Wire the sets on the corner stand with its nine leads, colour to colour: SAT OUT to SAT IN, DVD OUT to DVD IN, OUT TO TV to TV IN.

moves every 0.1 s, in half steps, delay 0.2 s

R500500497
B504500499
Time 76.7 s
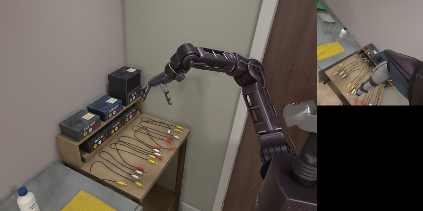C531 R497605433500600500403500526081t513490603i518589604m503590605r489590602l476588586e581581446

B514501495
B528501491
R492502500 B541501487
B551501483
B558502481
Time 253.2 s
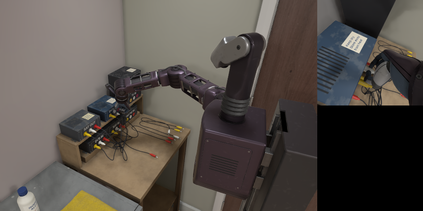C531 R446666500452587486550540576001t515529591i516546592m505537552r491536547l482535543e521602482

Rt500494499i499509499m500499502r500500501l500500501
R501498498t499494500m500499506r500497503l500499503
R504494498500498500500t499497500i499505500m500499507r500498505
R510488499500494500500t500501500i500501500r500499503l501499504
R521478496500488500500t500502500m500500504r500500502l500500503
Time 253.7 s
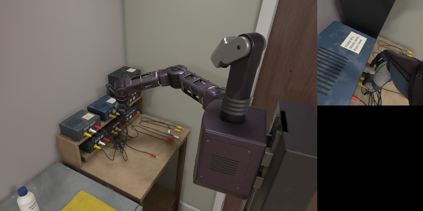C531 R446666500453587486551540576012t515521590i514555591m505536556r492534549l482534545e520603482

R529472494502480501500r500500502
R539474489503464499500e557482522
R548480482504446500500m500500501r500500502l500500501e569482525
R550490474507428500500r500500502
R547498468509414501500
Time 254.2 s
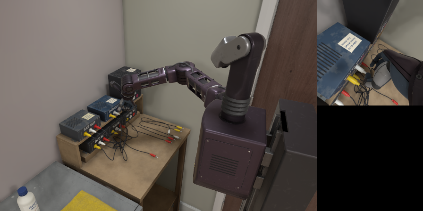C531 R453661499457587477534539586010t514523590i515556591m505536561r492534553l481534548e529600486

R542504465512406500500r500500502
R538504464512402503500r500500501l501499501
R535508465511400504500
R535512465509398505500
R536522463504398505500e531506502
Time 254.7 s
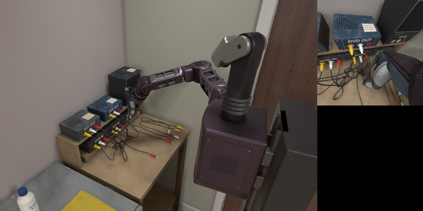C531 R465661490482590460461530587010t514523591i515556591m505536562r492534555l482533550e548600491

R534532462502400504500
R533540464501400503500
R534546462499398502500
R535550460500396504500
R535552460498398508500
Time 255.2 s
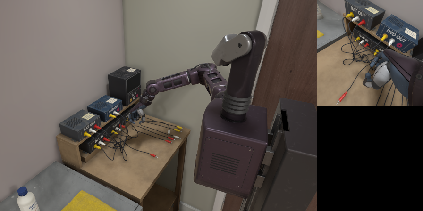C531 R475669482516591462406526523010t514523591i515556591m505536562r492534555l482533550e554602491

R535554460495400513500
R537558461490402517500e469536493
R535564465486410520500e466538491
R532568470484420519500
R523560477484438516500
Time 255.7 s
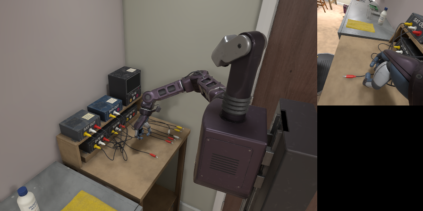C531 R485684472532593480421515440010t514523591i515556591m505536562r492534555l482533550e548611490

R517548482488458512500
R509530489494478506500
R503514495498490503500
R501504498
hold
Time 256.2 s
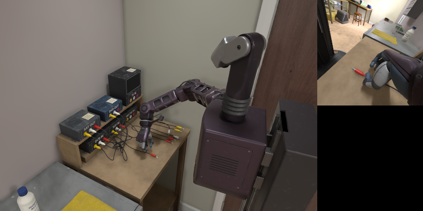C531 R490696468530594483451500413010t514523591i515556591m505536562r492534555l482533550e540621487

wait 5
R498498499
hold
hold
hold
R512514491501506498500
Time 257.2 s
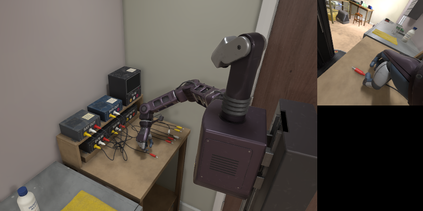C531 R489697469530594483452500413010t514523591i515556591m505536562r492534555l482533550e540621487

R523528486501510498500
R525536485500510500500
R521534489500508500500
R511528493
R505518496
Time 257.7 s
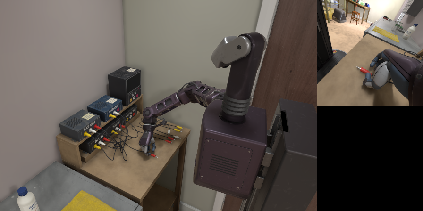C531 R493703466529594482446500416010t514523591i515556591m505536562r492534555l482533550e543623487

R499508497
hold
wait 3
Rt500505500i501495500
hold
Ri500495500
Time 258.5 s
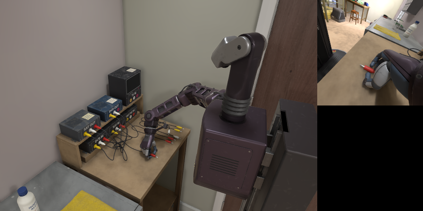C531 R494706466529594481446500416010t515523590i515556591m505536562r492534555l482533550e543625486

Ri500495500
Ri500495500
Rt500497500i500499500
Rt500503498i501496498m500501499r500500499l500500499
Rt501509495i502492494m500500498r500500497l500500498
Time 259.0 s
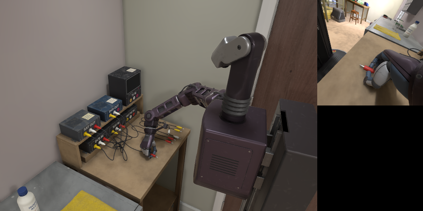C531 R494706466529594481446500416002t515528591i515549592m505536562r492534555l482533550e543625486

Rt501512494i502489493m500500497
Rt501507497i501494497l501500498
Rt501505499i499496499m500500497r500500498l501501498
R499496497r500500498
R499490497502502501500m500500497r500500498l500500498
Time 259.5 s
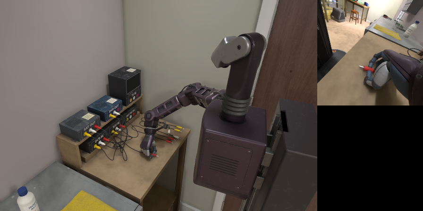C531 R494706466529594481446500416001t514528589i518547590m506536559r492534553l482533548e543625486

R500480500502504501500r500500498l500500498
R495464504504514498500
R489446510508530491500m500500498r500500498l500500498e517458515
R482434519512550484500
R475430527514570480500t501506497i501495497m500501498r500501498l500501499
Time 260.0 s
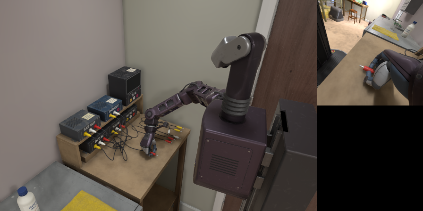C531 R494702466529594481442502419001t515528590i515547591m506536556r492534550l482534545e545623487

R470430535513588478500t501508496i501493496
R467434541508600479500t501509496i501492496m500501499
R465440542503606483500t502510495i502491495r500501499l500501499
R465444542499608490500t502511494i502490494
R465444542499610495500t502512494i502489494r499501500
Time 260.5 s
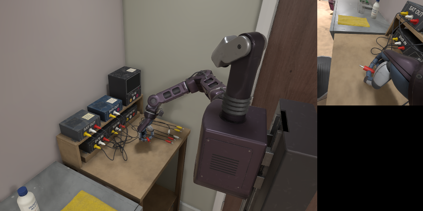C531 R487685474530591471407521471001t515528590i515547591m506537553r492534548l482535543e554610491

R468444542497608498500r499501500e527472502
R468446542496608500500t502513493i501488493
R468450539494608499500
R467456541492610498500
R465464540489610498500
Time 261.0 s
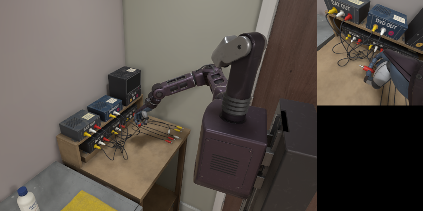C531 R477670485497589455424527559001t515529590i516547591m506538553r491536547l482535542e561603491

R464478537487606499500e446492501
R465490535487602499500e437494497
R462500533488590500500e431496494
R458508531492576502500e431502491
R461512526495554501500
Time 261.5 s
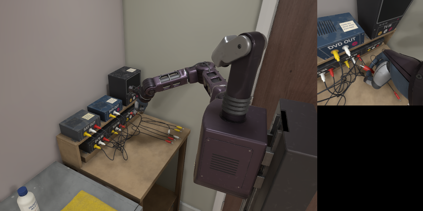C531 R467663496459586468503536593001t515529590i516547591m506538553r491536547l482535542e551601491

R464514521497536501500
R470512515499522502500
R479508508502512501500
R488504504t502511495i502490495
R495500501502502501500t501507497i501494497
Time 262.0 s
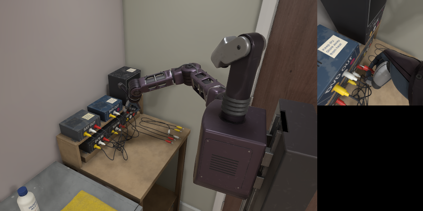C531 R457666503448584485543541581001t515529590i516547591m506538553r491536547l482535542e535602488

Rt501506498i501495498
hold
hold
hold
hold
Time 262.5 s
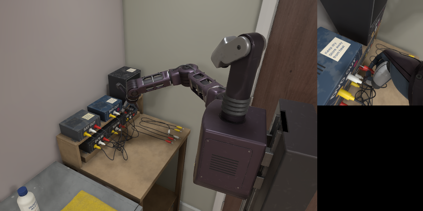C531 R455666504447584487544541580002t516528590i516547592m506538553r491536547l482535542e533603488

hold
R497498501498500496500
R493496503495498492500
R489496503497498493500
R489498503
R492498502499500497500
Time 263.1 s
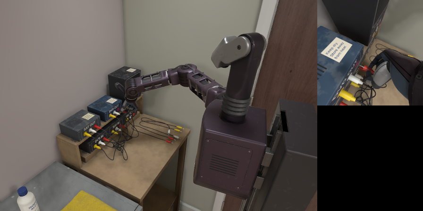C531 R454666505450585485545541579002t516528590i516547592m506538553r491536547l482535542e532603487

R495498501
R497498501
hold
hold
hold
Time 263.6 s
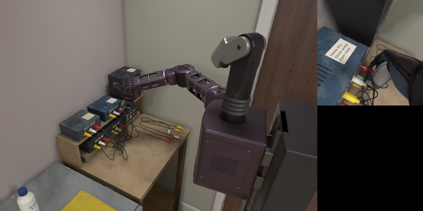C531 R453666506451586484546541579002t515528590i516547592m506538553r491536547l482535542e529603486

hold
R499498497500502500500t501510496i501491495l500500501
R497496498t501512494i502489493
R496496500499504497500t502513494i503488493
R494496499499504497500t502512494l501500500
R491498499498504499500t503515492i503486491
R487498502500506500500t503517490i503484489
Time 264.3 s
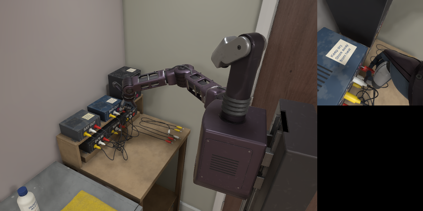C531 R452666506451586485547540578001t514529590i515547592m506538553r491536547l481535543e528603486

R485498502499506497500t504519488i504482487
R484498504499506497500t504521486i505480485
R484498504500506500500t505523485i505478483
R484498504502506501500t506523484i506478482
Rt506523484
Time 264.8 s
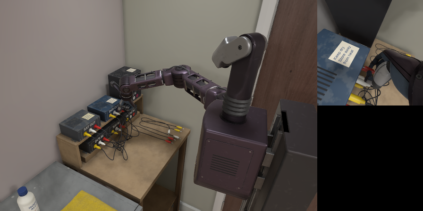C531 R451666507452587486552540575000t513530590i515547592m506538553r491536547l482536543e524603484

R486500503
hold
hold
hold
R486500503
